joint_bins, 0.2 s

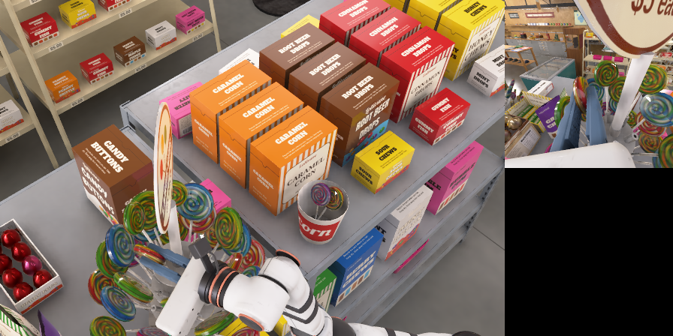R joints 94 2 66 153 80 -9, 653 -233 417, 87 -47 -13, -42 -86 29, 13. Torso joints 912. Camera 488 274 1282, 1 -63 -78, -100 -4 2

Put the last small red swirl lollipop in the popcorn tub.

134 127 121 127 127 129 22 128
